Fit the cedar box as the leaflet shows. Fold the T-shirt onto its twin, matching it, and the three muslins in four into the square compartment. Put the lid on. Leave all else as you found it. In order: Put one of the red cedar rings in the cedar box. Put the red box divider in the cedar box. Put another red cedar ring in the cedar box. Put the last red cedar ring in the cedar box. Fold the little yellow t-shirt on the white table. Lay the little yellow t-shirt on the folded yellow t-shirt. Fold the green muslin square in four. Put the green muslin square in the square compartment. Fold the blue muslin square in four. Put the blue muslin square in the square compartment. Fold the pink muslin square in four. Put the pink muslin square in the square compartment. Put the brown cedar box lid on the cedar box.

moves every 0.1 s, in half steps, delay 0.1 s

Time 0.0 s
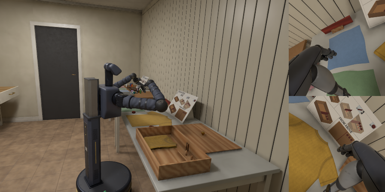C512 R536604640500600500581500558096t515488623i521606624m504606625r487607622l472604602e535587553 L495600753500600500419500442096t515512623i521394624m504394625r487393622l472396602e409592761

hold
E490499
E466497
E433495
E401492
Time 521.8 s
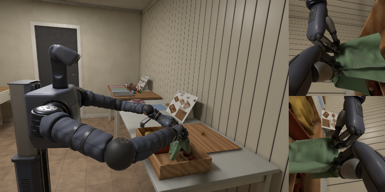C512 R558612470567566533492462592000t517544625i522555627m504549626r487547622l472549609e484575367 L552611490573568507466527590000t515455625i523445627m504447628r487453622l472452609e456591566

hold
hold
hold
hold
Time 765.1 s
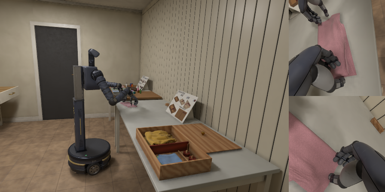C512 R471648784493600495578508562030t515524625i521570626m504570625r488570622l473572609e420619703 L429649831494600506430491571030t515476624i521431625m504430625r487431622l472428609e349596887

R500510500 L486504492
R500510500 L486502492
R500510500 L486502492
R500510500 L489506495
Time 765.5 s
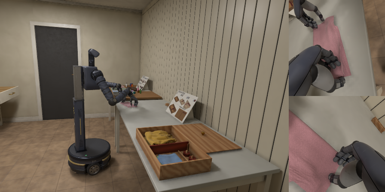C512 R471650784493600495578508562030t515524625i521570626m504570625r488570622l473572609e419620703 L427650830494600506432491573030t515476624i521431625m504430625r487431622l472428609e347596887

R498510499 L495510496
R498508499 L499508498
R499504502 L501506498
hold
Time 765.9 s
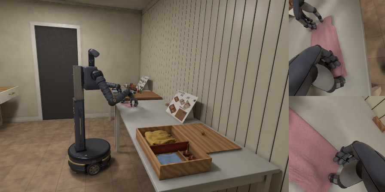C512 R471652784493600495578508562030t515524625i521569626m504569625r488570622l473572609e418620702 L425651829494600506432491573030t515476624i521431625m504430625r487431622l472428609e346597887

R500502500
Li501499501
Li501498501
L498502499
R503502503498496501500 L495502496500496500500
R505502505498492501500i501500499 L490502491500492500500
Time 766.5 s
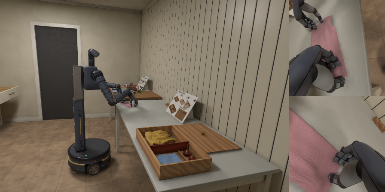C512 R471652784494600495578508562029t515524625i521569626m504569625r488570622l473572609e418620703 L425651829494600506431492572030t515476624i521432625m504430625r487431622l472428609e346597887

R506502508500490500500 L487502486500490500500
R509502511500488500500 L486502482502488501500i500498500
R509502511500486500500 L485504481502488501500
R509502511500486500500i500501501m500502501 L485504479500488500500
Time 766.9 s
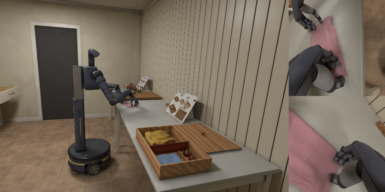C512 R473652787494600494572509569029t515524625i522568624m504568625r488570622l473572609e421619704 L422651825494600506425492566030t515476624i521431625m504430625r487431622l472428609e344599886

R509500513500486500500i500502501 L485502479499484502500
R508500517500484500500m500503501 L484502475499482502500i500498501
R508502517502482501500i499502501 L485502473500482500500i500498501
R508502517502482501500 L485502473500482500500
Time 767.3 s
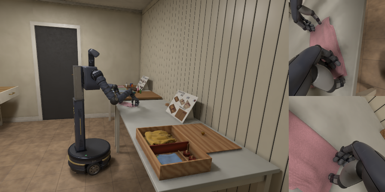C512 R474652790495600493564508576029t515524625i521569625m504569625r488570622l473572609e423618705 L419651820493600505418492557030t515476624i521431625m504430625r487431622l472428609e343602885

R507502519500482500500 L486502469500482500500
R506502523500480500500 L486502467500480500500
R506502523500480500500 L488504468501480502500
R505502520499482502500 L490504470501482502500
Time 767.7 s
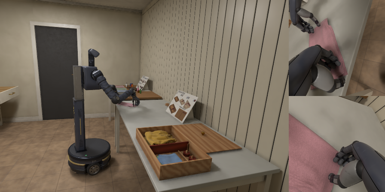C512 R476652794496600493552508585030t515524625i520569626m504570625r488570622l473572609e427616708 L416651814493600503411492544031t515476624i521430626m504430625r487431622l472428609e342607881

R503502519499480502500i501502500 L490502468500480500500e508520477
R502502523500478500500 L491502466500478500500e510524474
R499502525500478500500 L493504465499480502500
R499502525500480500500 L495504465501480502500i500499500
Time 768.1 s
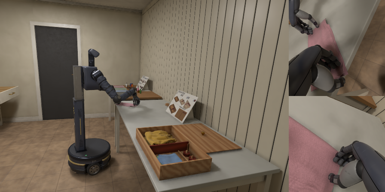C512 R476652799497600492536508593030t515524625i521569625m504570625r488570622l473572609e431614713 L414651805492600502404492528031t515476624i521430626m504430625r487431622l472428609e344613874

R498502522500482500500 L495504467502480501500
R496502522500482500500m500501501 L497502468500482500500
R493502523500480500500 L499502466500480500500i501499500
R495502524500480500500 L501502467500480500500
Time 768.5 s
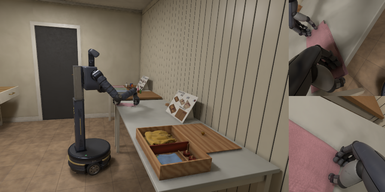C512 R476652804498600492522508597030t515524625i521569625m504569625r488570622l473572609e433612718 L413651798492600501401492513030t515476624i521431625m504430625r487431622l472428609e346619865

R494502521500480500500 L502502469499482502500
R492502521500482500500 L504502470501482502500
R490502520500482500500 L506502473502482501500
R491502518500482500500i500501500 L505502474500484500500
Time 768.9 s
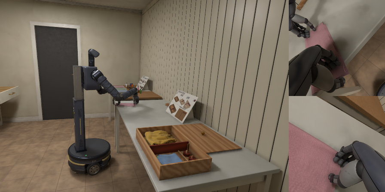C512 R474652809500600492509508599030t515524625i521570625m504569626r488570622l473572609e434611721 L414651792491600500400491501030t515476624i521431625m504430625r487431622l472428609e349622858

R491502516498486499500 L505502476500486500500
R491502516498488501500 L506502479500486500500
R492502514499486502500 L505502481500486500500
R492502512500486500500 L505502483500488500500i500499500
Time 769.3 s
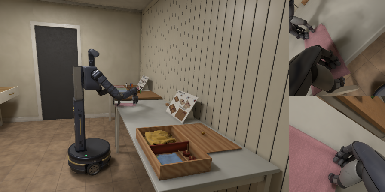C512 R472652812500600491496509600030t515524625i521569625m504569625r488570622l473572609e435610726 L415651787492600499401492488030t515476624i521431625m504430625r487431622l472428609e352625849

R492502512500490500500m500502500 L506502485500490500500
R493502509500492500500i499501500 L505502489500492500500
R496502505 L504502493499496502500
Li500499501
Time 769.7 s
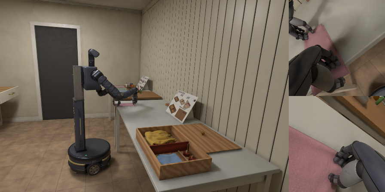C512 R471652814501600492490509599030t515524625i521569625m504570625r488570622l473572609e436609727 L416652784492600498402492482030t515476624i521431625m504430625r487431622l472428609e353626845

hold
L500502500500500500500
R500502500i501501501m500501501
Li500498500
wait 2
Ri500502500
Li500498501
R501502498t500497500i500505500m500504500r500503500l500504500 Lt500505500i500493500m500496500r500495500l500496500
R499494496502502501500t500492500i500511500m500510500r500508500l500507500 L499496502t500508500i500488500m500493500r500492500l500493500
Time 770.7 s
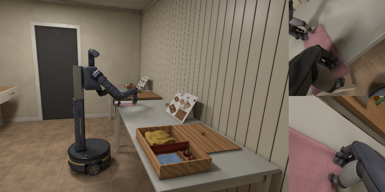C512 R471652814501600492490508599030t515524625i521569625m504570625r488570622l473572609e436609728 L416651784492600498402492481030t515476624i521431625m504430625r487431622l472428609e353626845

R496484493504504501500i500511500m500511500l500507500 L499490502i500487500
R494470490508506502500i500505500m500505500 L501480504i500491500
R492460485510508501500i500499500m500499500 L498474506t500501500i500501500e510492507
R484462475513512499500i500497500 L495474511502502494500i500504500
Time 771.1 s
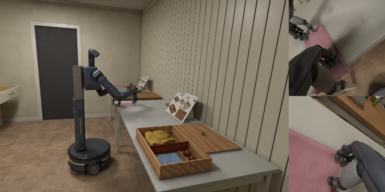C512 R470648813500600495493505600048t515517625i521580626m504580625r488577622l472579609e435610724 L416649785492600498402491481047t515483624i521418625m504424625r487423622l472421609e353626845

R473468463517518499500 L489478516501506488500i500505500
R463478454519522497500 L486486521501508482500
R456486448519524497500 L483494524500510477500
R453490447519526497500 L480498526500510477500
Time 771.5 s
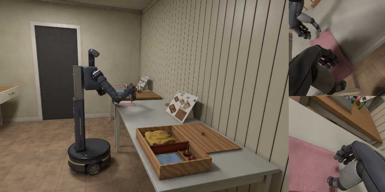C512 R463641805502600509508491599046t515516625i521577626m504577625r488578622l472579609e427615705 L414644789502600499401502486045t515483624i521423625m504423625r487423622l472421609e349624853

R453490447519526497500 L480500526500510477500
R452492449519524497500 L480502526500510477500
R450496450518524495500 L482502526501510475500
R447498454519524493500 L482502526501512475500
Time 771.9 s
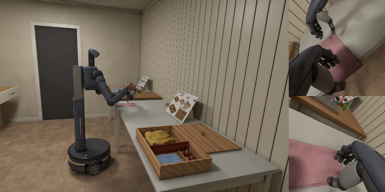C512 R454639795507597522524477594046t515516625i521577626m504577625r488578622l472579609e415618692 L411644794518598499402518493045t515483624i521423625m504423625r487423622l472421609e340623862

R443500459521524493500 L480502526500512477500
R439504464521524493500 L482502526498510477500e447472547
R436508469519522491500 L482502526501510475500
R432514475520522489500 L482502528501510475500
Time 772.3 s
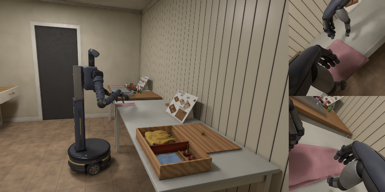C512 R442638786518592534540461583046t515516625i521577626m504577625r488578622l472579609e392621679 L408644799535593496407536501045t515483624i521423625m504423625r487423622l472421609e328618872

R431516480518520488500 L482504526500510477500
R430518484518520488500 L485508525498510477500
R430518484518520486500 L488512521499510475500
R430520484518520486500 L491516518498508477500
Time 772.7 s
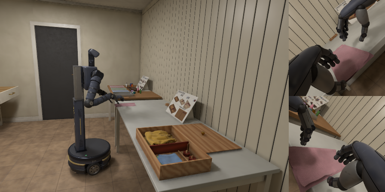C512 R427641782532584544548446569046t515516625i521577626m504577625r488578622l472579609e358619677 L405645805552585493415552508045t515483624i521423625m504423625r487423622l472421609e316611879

R435522486518518488500 L492520512498508479500
R450528492516514488500 L496520507499506483500
R468532497513512489500 L501520504499504487500
R484532499508508492500 L503518503499504489500
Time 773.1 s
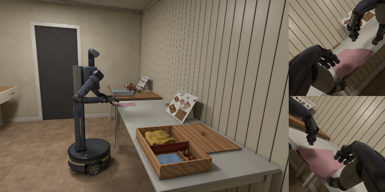C512 R413646779547573549550431553046t515516625i521577626m504577625r488578622l472579609e327608685 L403649808565575488426566513045t515483624i521423625m504423625r487423622l472421609e307609880

R495530503505504495500 L502518501497504489500
R499528504505502495500 L502518501497504489500
R499526502505502497500 L502518501499502489500
R501520502503502497500 L500516500500502494500
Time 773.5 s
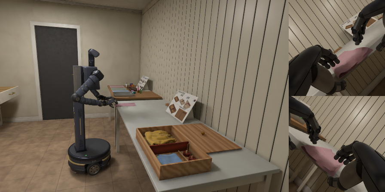C512 R412652779552569551549427548046t515516625i521577626m504577625r488578622l472579609e326609687 L404652808570570485431572514045t515483624i521423625m504423625r487423622l472421609e307610879

R501512502 L500510500499502496500
R500506500
L500500500
L500500500
